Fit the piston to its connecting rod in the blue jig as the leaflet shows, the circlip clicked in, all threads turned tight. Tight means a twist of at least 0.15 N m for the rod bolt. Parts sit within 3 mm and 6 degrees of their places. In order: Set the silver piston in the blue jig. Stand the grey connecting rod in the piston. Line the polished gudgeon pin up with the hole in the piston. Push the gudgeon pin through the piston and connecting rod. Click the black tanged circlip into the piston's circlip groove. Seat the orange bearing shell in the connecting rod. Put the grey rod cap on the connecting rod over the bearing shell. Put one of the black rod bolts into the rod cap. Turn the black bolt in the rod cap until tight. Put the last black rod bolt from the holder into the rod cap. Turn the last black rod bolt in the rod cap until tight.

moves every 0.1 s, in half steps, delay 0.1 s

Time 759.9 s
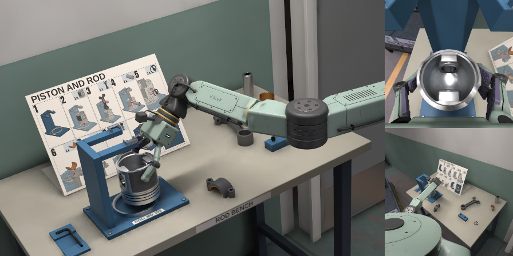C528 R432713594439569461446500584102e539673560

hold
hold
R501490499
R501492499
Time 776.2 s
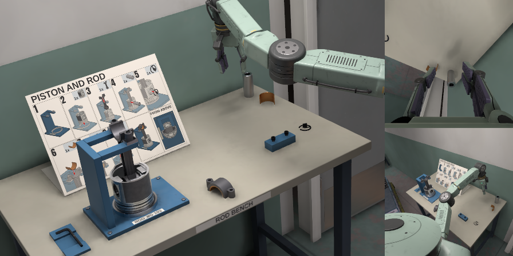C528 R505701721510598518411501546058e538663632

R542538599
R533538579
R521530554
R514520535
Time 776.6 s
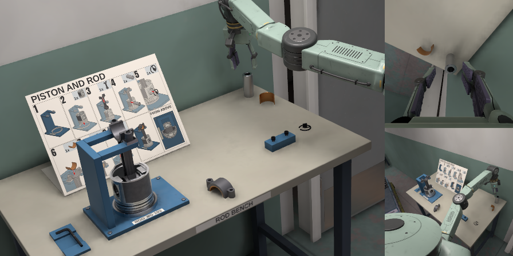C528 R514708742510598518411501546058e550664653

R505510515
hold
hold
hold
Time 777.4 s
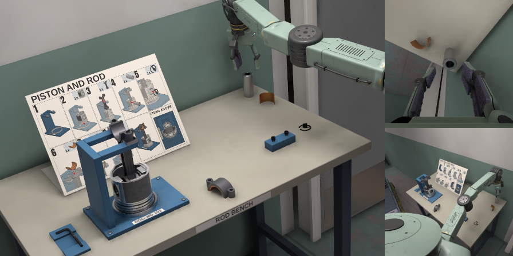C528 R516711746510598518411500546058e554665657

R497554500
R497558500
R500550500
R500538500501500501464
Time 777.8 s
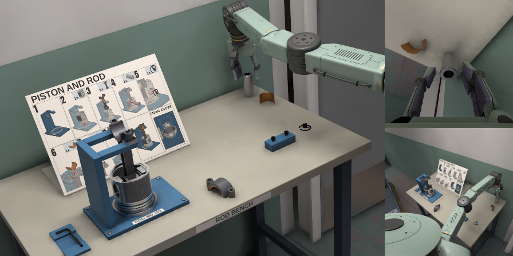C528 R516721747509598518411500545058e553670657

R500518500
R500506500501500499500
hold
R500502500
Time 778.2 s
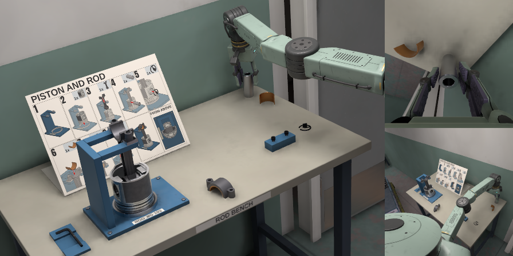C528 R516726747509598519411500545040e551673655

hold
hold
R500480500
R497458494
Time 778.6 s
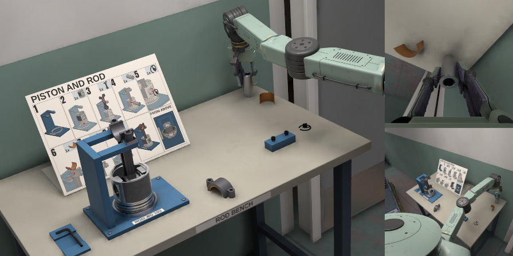C528 R516726747510598519411500545035e551673655

R490438469
R478432436
R465444405500500500500e438494399
R461456386
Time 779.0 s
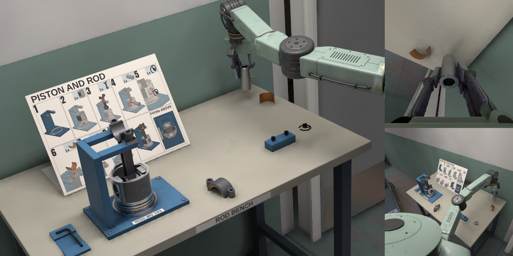C528 R513714738509598519411499545035e546669648

R461472380496502502500
R460478376495504506500
R459486373488506513500
R459490373484508520500
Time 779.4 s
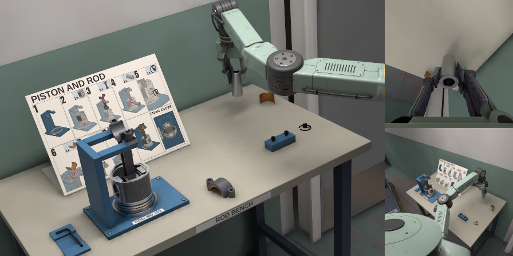C528 R505710717507598517411498546035e535669625

R458494374477510528500
R455496372473512535500
R457500376468514538500
R454502373462516541500
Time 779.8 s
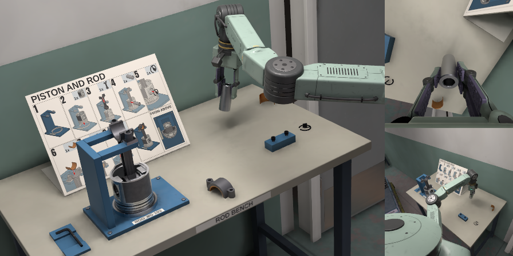C528 R495709688484599501417486554035e531665604

R452502372459516541500e507470425
R451504373459516541500
R453506377456514541500
R450508375452514543500
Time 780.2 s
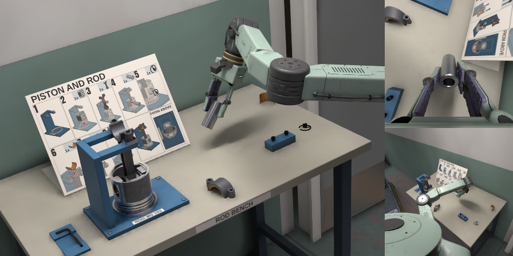C528 R485710662455586478430480568035e533659589

R450508380454512542500
R448510382452510540500
R447512380451510539500
R446512382451508539500
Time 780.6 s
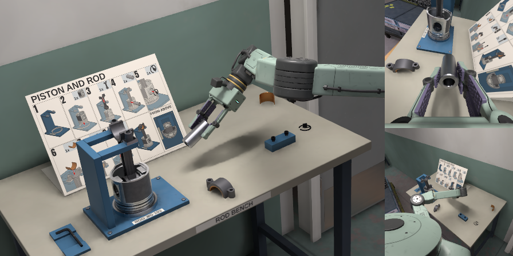C528 R475713636430558458441486580035e536652578

R442514389455506534500
R441518399460504529500
R443522420473502521500
R448524444485500513500
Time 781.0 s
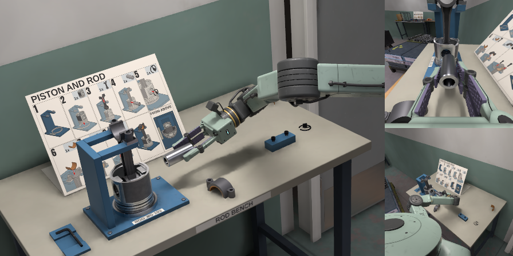C528 R463717614418526449447499585035e537652574

R455522461
R464520475
R477510487e499504501
hold
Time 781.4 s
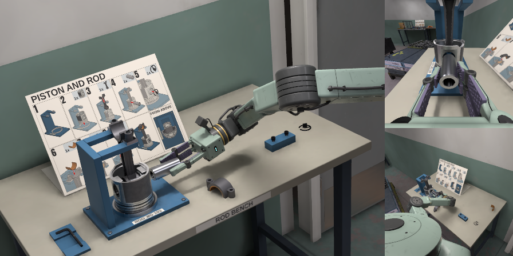C528 R454722607418521448446500584035e536656572

hold
hold
hold
R500498500499500501500
R497498497
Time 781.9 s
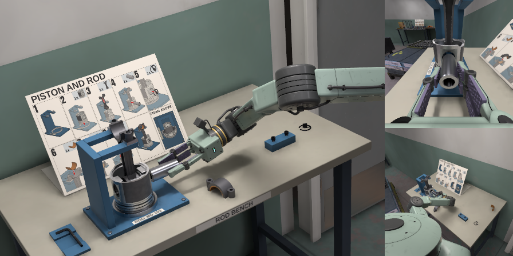C528 R453722607417521448447500584035e536656573

R490498493
R484496488
R481498485
R481498485
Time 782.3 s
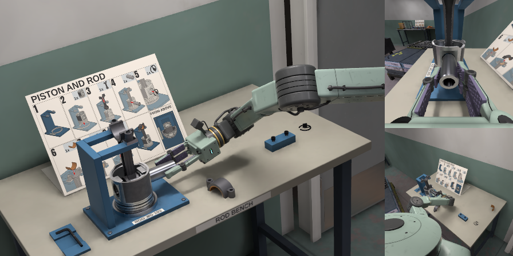C528 R451722605417521448446500584035e536656573

R480498487
R478498485
R480498487
R485498489
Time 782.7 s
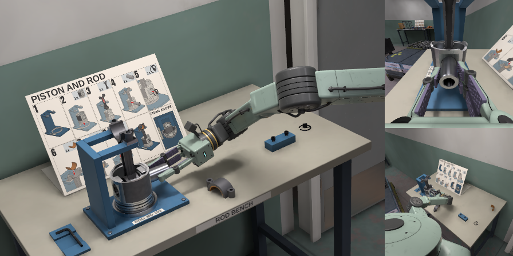C528 R446722602417521448446500584035e536657572

R491498495
R499498499
hold
hold
hold
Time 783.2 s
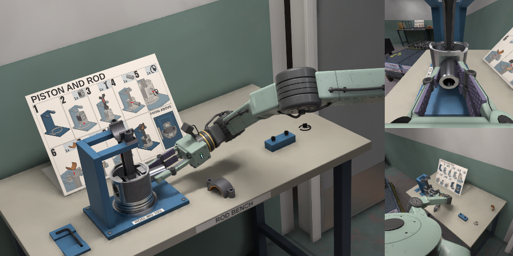C528 R445722601417521448447500585035e536657571

R501500501500498500510
R506500503
R522500515
R541502524
R553502528503500497500
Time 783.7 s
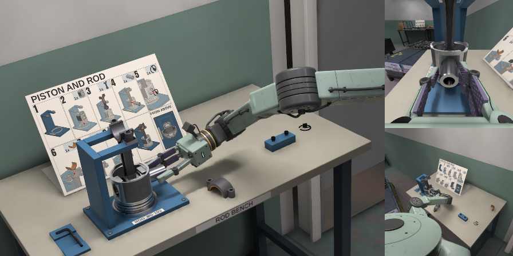C528 R447722602418521447446500584045e536657572

R557502517504500493500
R549500494508500486500e516470474
R533502473512500481500
R509500467511500485500
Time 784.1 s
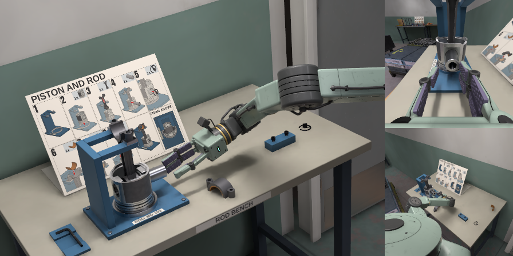C528 R458722606419526448447501585045e538654569

R485500475
R472500483
R471500481
R472500480
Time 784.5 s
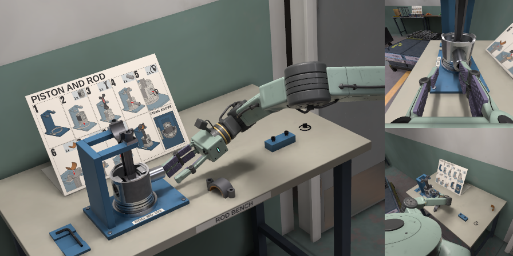C528 R456722600420534450447500585045e540651564

R472500480
R471500481
R474500481
R484500488
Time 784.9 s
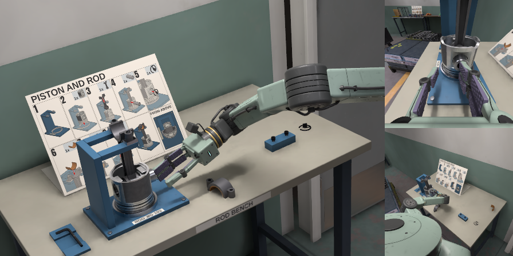C528 R451722597420534450447500585045e540652563

R494500495
hold
hold
R493500496
R488500492
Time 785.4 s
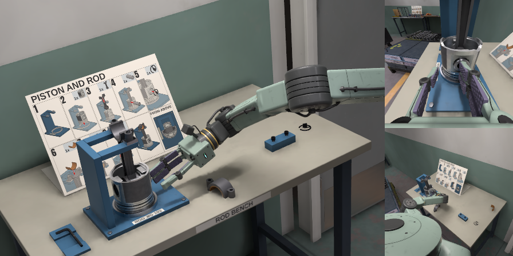C528 R448722595420534450447500585045e541653563

R484500491
R486500492
R491500495
hold
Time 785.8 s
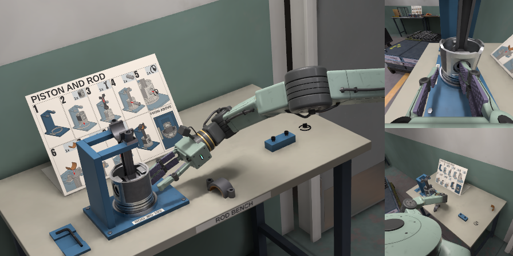C528 R446722594420534450447500585045e540653563

R497500494500498500500
hold
R500500497
R514498508
R533496520
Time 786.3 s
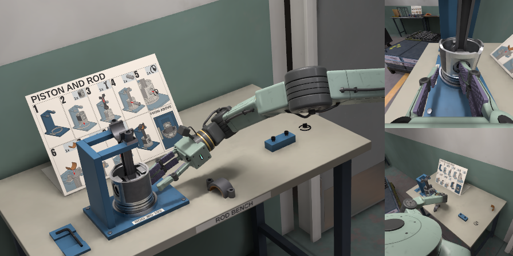C528 R446722594420534450447500585045e540653563

R555496537495502493500e500478511
R568496547488506486477e501470517
R580496558476514473500e502464521
R588496567467522459500e503474514
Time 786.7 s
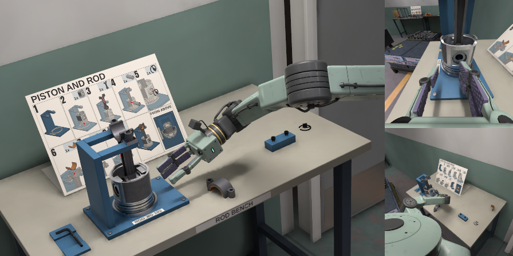C528 R456721600421535450448505585045e541650564

R588494570460530452500e502488507
R582494565457532449500e500492506
R579494562458534448500e499492510
R575492561460536449500e499490513
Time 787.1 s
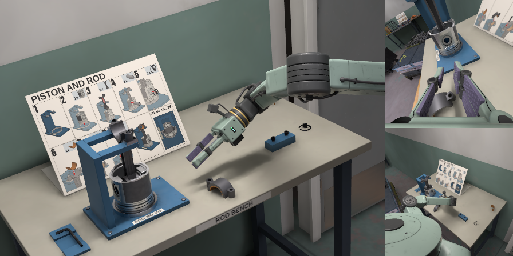C528 R474720613425547454473541587022e541646566

R573494559460540452500e499480521
R570494557461542453500e498488520
R569494558464544453500e495498517
R567494557466544455500e495494520
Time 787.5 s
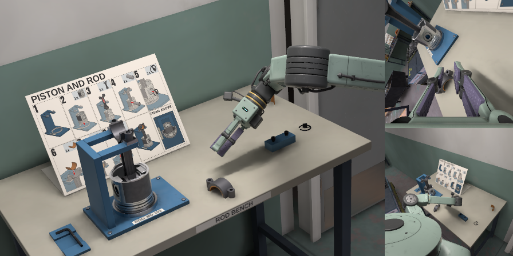C528 R489719625431559459515567572022e541643570

R567496557467548456500
R566496555467550456500e495496523
R566496555469552457500e491510516
R563498553471552460500e491510519
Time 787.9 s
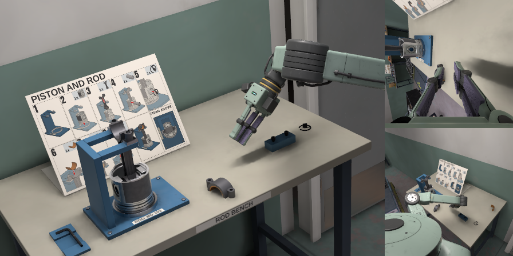C528 R503717637438571465557570542022e540641574

R563498553473554461500e494498524
R562498551474556463500e495494526
R562500551476558464500
R562502551476560464500
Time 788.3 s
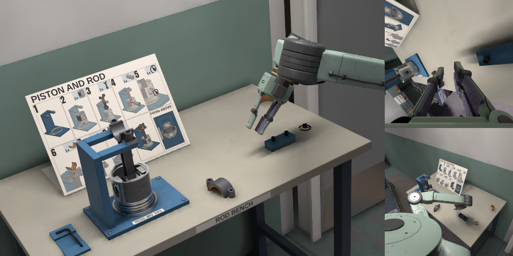C528 R515717646446579471581558507022e539642578

R562502551479562467500
R562504551482562467500
R559506549483562468500
R559510551485566469500
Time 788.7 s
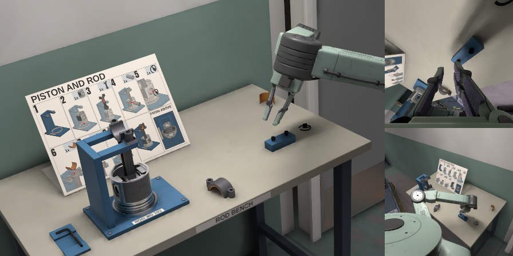C528 R528717657455587479586535461022e538642584

R557512550486566474500
R560514550489566474500
R559520549490566475500
R554524544492564479500
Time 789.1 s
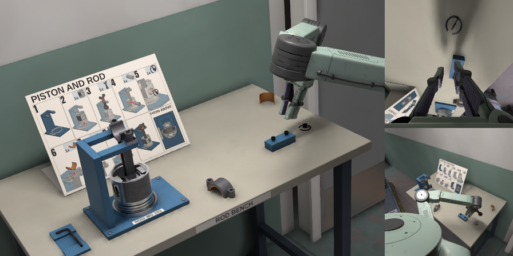C528 R540719667466593487562512423022e536645591

R547526538496554483500
R537524531498542487500e491532519
R526520522498530490500
R515514514500520494500
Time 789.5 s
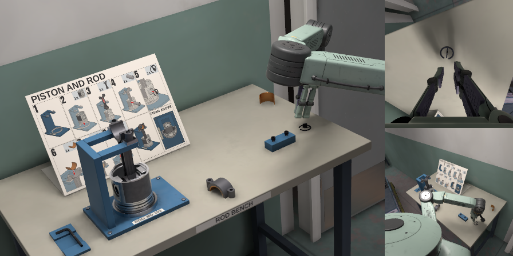C528 R552725677477597495523501403022e534651596

R507506507
hold
R500500500500500500500
hold
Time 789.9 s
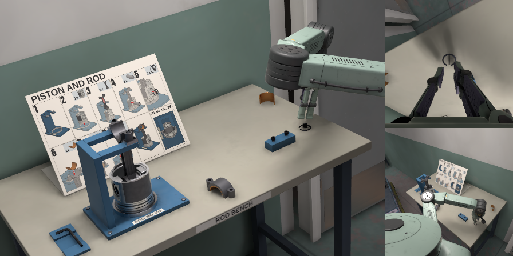C528 R554727679479598497514500401022e533653597

R500502500
R501510499
R501522499
R500530497
R500532500
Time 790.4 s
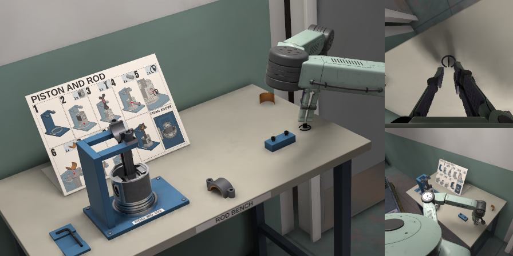C528 R554730678479598497514500401022e533654598

R500528500
R500522500501502499478
R500512500
R500506500500500500500
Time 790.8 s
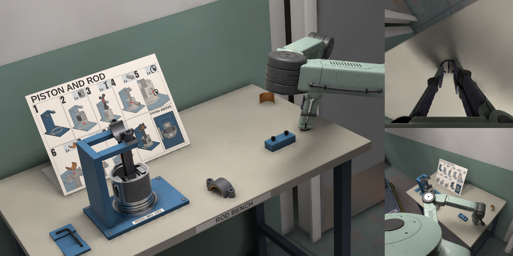C528 R554735678480598497513500401019e532657598

hold
hold
hold
R500478500
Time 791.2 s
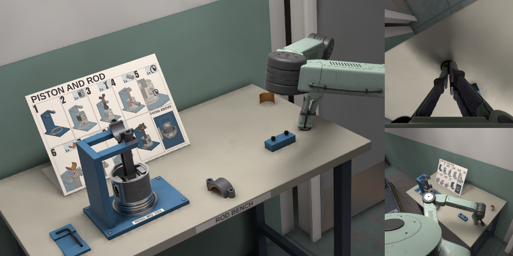C528 R554735678479598497513500401002e532658598

R497454497500498500500
R485438489500484506500
R472436480499468510500
R458446469502450515500
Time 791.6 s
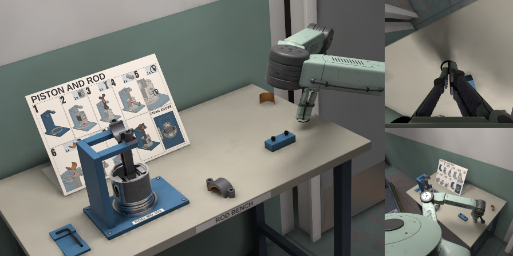C528 R552726677477597496521501402002e533653597

R446458461505438521500
R440470456507432525500
R437476456508432529500
R436482454511432532500e511476483
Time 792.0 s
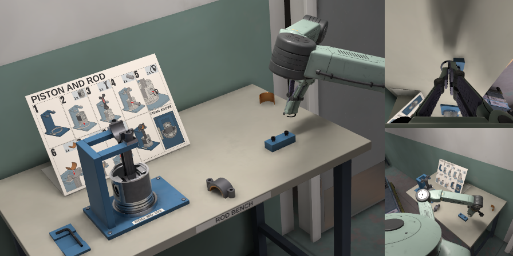C528 R541717669466593487560511421002e536644592

R439484454514434532500e509482481
R439488454516434533500e508484483
R439490454518436536500
R436492454521438539500
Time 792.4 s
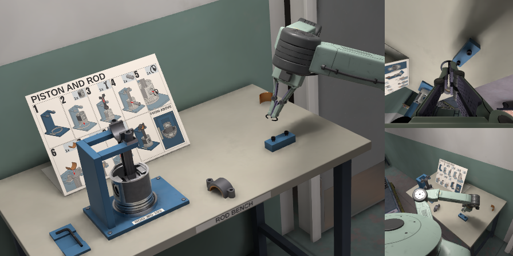C528 R528714659454586477584535459002e538640588

R436494454524440539500
R436496454526442540500
R436496452526442543500
R437498453527446544500
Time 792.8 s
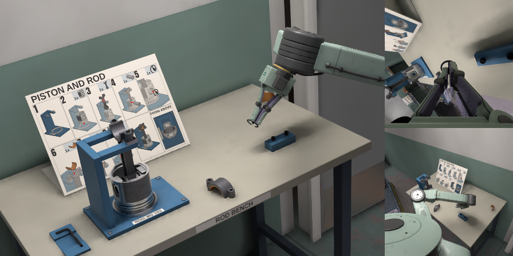C528 R514713650443576469579561504002e539638584

R434500453532448545500
R434502453533450547500
R436502452533452547500
R433502452535456548500
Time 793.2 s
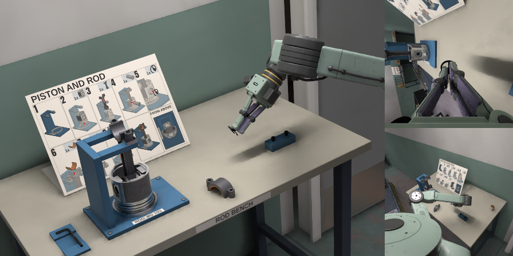C528 R500713640433563461546576545002e539640580

R433504452536458549500e493536472
R430506449539460552500
R430506449539464552500
R426506448542466555500
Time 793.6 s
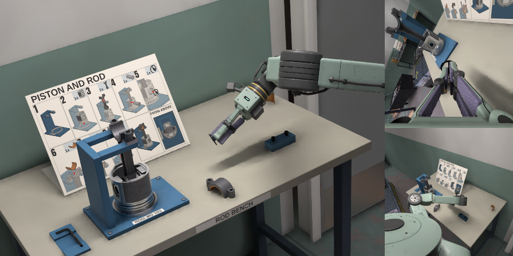C528 R488714631427551455508571570002e538647575

R424508446542468555500e498520485
R423510445542472555500e500514489
R420510442543474556500e500510492
R420514442542480552500e498524487
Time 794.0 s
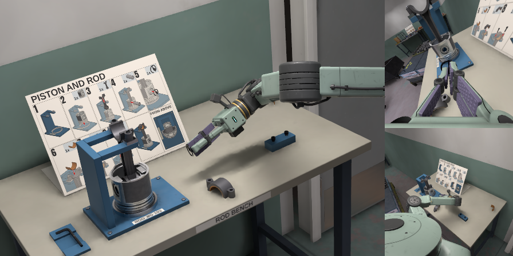C528 R470716618420533450462537585002e537652571

R420514445539484547500e498522490
R424520449527490533500e497514500
R433522457516494521500e497516500
R448520468e497518497
